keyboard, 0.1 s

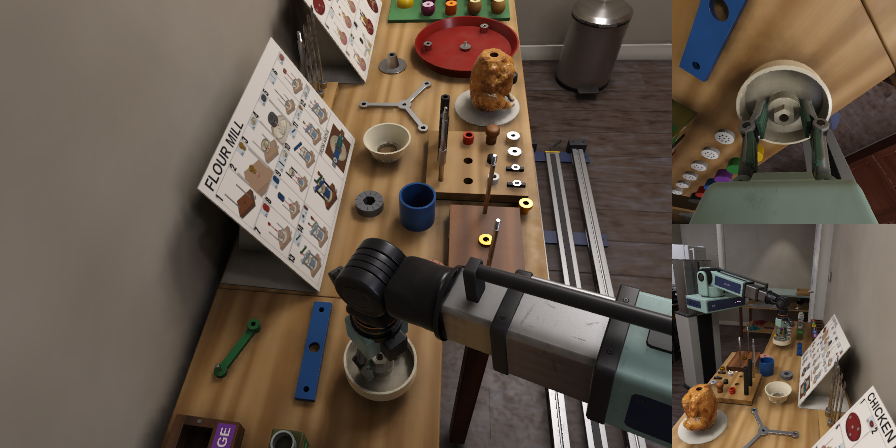R -11 727 338, 0 100 0, 82 0 58, 41. Camera 779, -8 76 64, 99 11 0

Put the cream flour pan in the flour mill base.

> d8 r19 w8 x10
